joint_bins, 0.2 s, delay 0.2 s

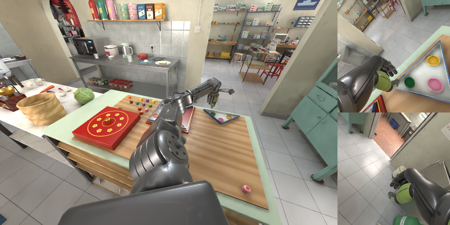R joints 100 114 -72 134 -95 82 -146, 288 -444 230, 0 0 -100, 97 -25 0, 15, tips 15 32 125, 21 62 125, 4 62 125, -12 62 122, -27 64 109. L joints 46 69 -30 53 52 -63 27, 474 719 74, -2 -1 -100, -66 -75 2, 15, tips 15 -32 124, 21 -62 125, 4 -62 125, -12 -63 121, -28 -64 109. Torso joints 385. Base. Head 80 37. Camera 35 86 547, 14 78 -61, 98 -18 0

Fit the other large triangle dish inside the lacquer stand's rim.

128 128 128 128 128 128 128 39 128 128 128 128 128 128 128 128 128 128 128 128 128 128 128 136 115 125 117 117 131 133 41 128 128 128 128 128 128 128 128 128 128 128 128 128 128 128 128 128 128 128 128 128
